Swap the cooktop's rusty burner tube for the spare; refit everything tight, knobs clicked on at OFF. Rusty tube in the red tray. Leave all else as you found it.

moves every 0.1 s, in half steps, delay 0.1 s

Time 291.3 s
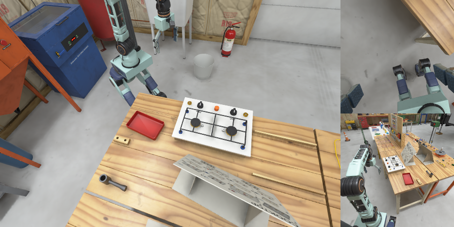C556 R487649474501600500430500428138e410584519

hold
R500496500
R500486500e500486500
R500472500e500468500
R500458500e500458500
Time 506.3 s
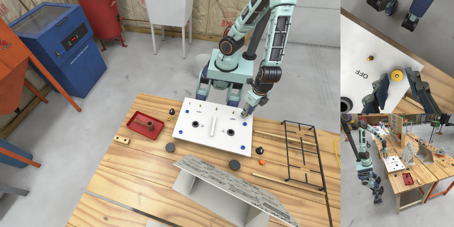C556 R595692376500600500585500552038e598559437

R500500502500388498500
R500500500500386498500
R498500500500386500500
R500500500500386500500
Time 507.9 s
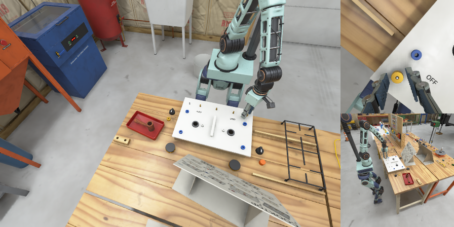C556 R594692376500600500430500429038e583557435

R500500500500434500500
R500500500500476500500
hold
hold
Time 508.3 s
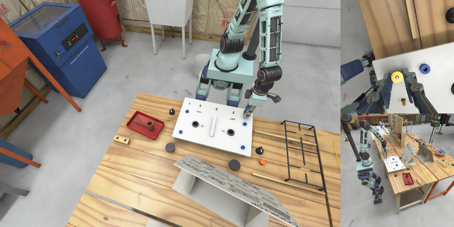C556 R595692377500600500474500403024e582557435

R500500498500502500500
hold
hold
R500500498500546500500
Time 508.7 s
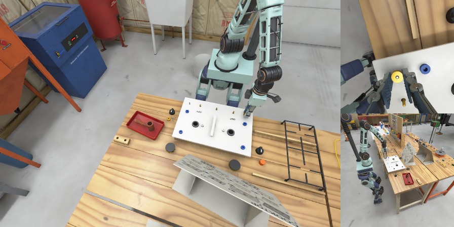C556 R595692377500600500474500403023e582557435

R500500498500592500500e516500501
R500500498500608500500
R500500498500610502500
R500500498500612502500
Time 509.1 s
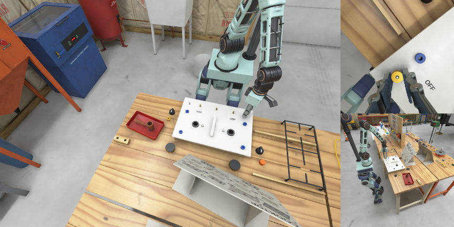C556 R594692377500600500428500431023e584557435

R500500498500612502500
R500500498498608502500
R500500498498608502500
R500500498500610502500
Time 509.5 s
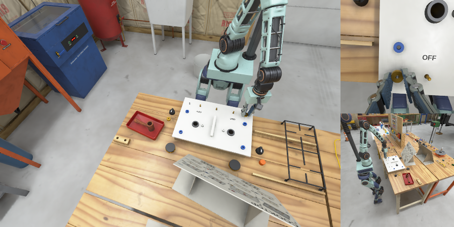C556 R594693377500600500400500507023e586557435

R500500498500610502500
R502500498500610502500
R502500498500610502500
R502500498500610502500
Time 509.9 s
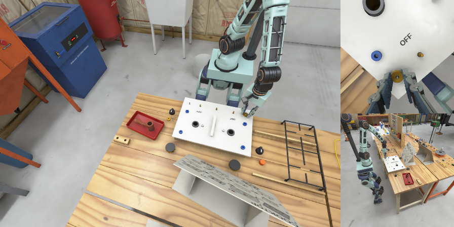C556 R594693377500600500438500578023e589557436

R502500498500606502500e522502504
R502500498500586502500
R502500498500564500500
R502500498498556500500
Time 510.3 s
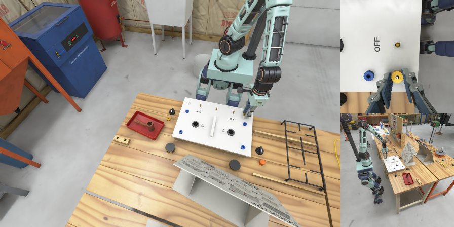C556 R594693377500600500509500600023e593558436

R502500498498552500500
R502500496500552500500
R502500496500550500500
R502500496498532500500
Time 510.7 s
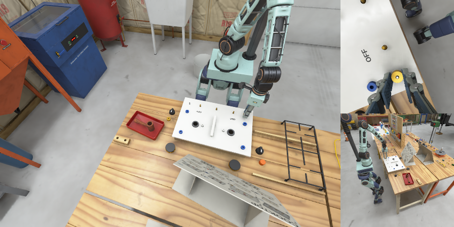C556 R594693377500600501547499588023e594558436

hold
hold
R500500500500500500500
hold
hold
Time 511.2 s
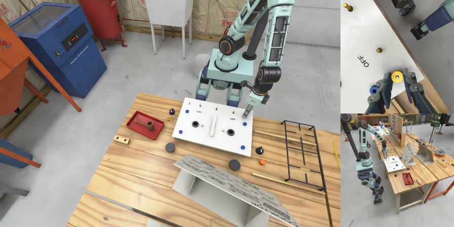C556 R594693377500600500559500581023e595558436

hold
R500500500500500500517
hold
hold
R500500500
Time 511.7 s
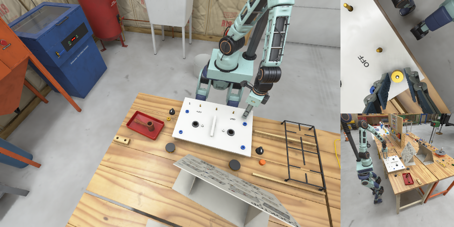C556 R594693377500600500559500581039e595558437

hold
R500482500
R500460498
R482452498500488500500
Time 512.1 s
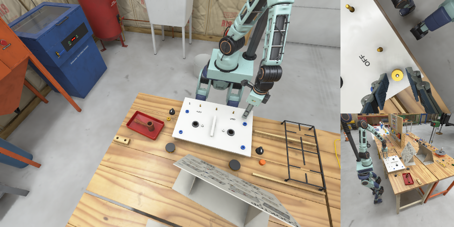C556 R594690377500600500559500581040e594558438

R458458502500470500500
R429474504500460500500
R409490504500456500500
R397500503500456500500
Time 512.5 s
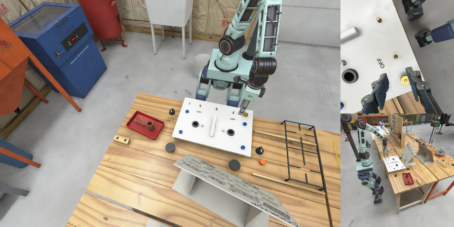C556 R583682377500600500539500592040e587555444

R397502505500456500500
R399502507500456500500
R397500505500456500500
R397500503500456502500
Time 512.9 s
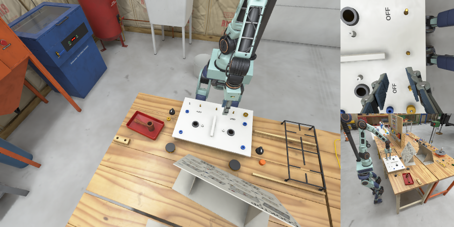C556 R560682379501600500506500600040e582555442

R395500503500454502500
R397500505500454502500
R397500505500456502500
R397500505500456502500
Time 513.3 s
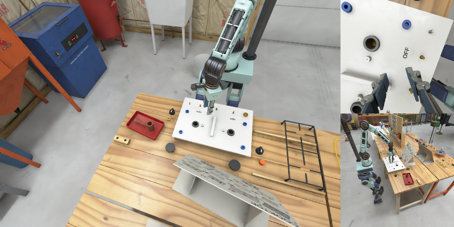C556 R537682380501600500473500596040e577557436

R397500505500456502500
R399500503500456502500
R395500503500456502500
R397500505500456500500
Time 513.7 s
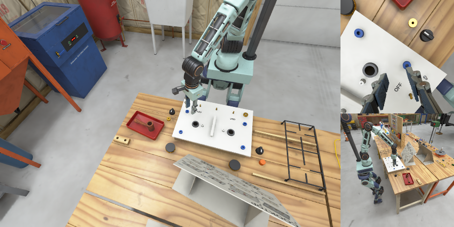C556 R514682381500600500443500582040e569560429

R395500505500456500500
R401506505498456502500
R411516504498454502500e448530473
R438540503500456502500
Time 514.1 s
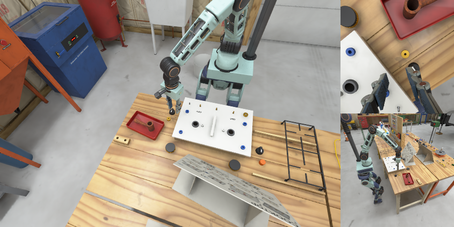C556 R492683382501600500419501558040e556566422

R466564501500458502500
R486564499500466502500
R496548502500478502500
R502528500498488502500
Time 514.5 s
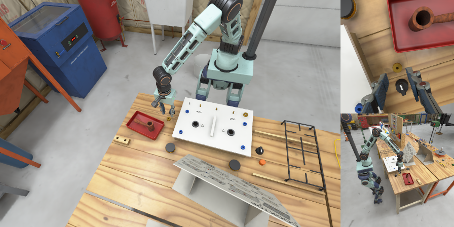C556 R485696383501600501405500533040e547572417

hold
R500500500
hold
R500502500
R500512500
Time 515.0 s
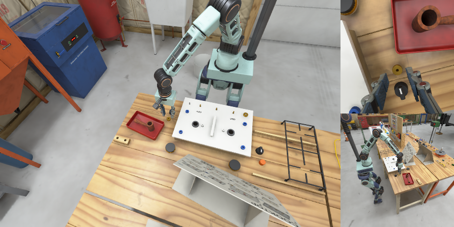C556 R485698383500600500404500530040e545573416

R500526500
R500536500
R500538500
R500530500
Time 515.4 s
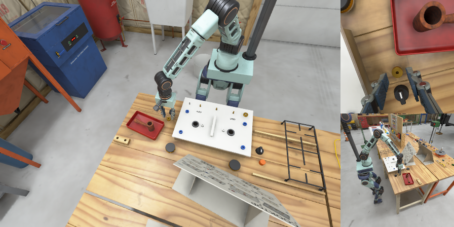C556 R485703382500600500405500530040e544575415

R500520500500500500500
R500510500
hold
hold
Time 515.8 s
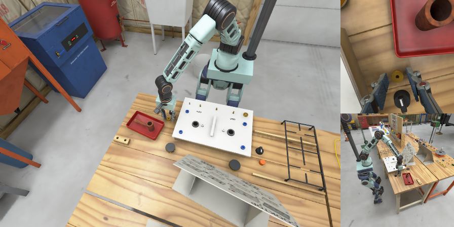C556 R485708382500600500405500530040e542578413

R500500500500500500480
hold
hold
hold
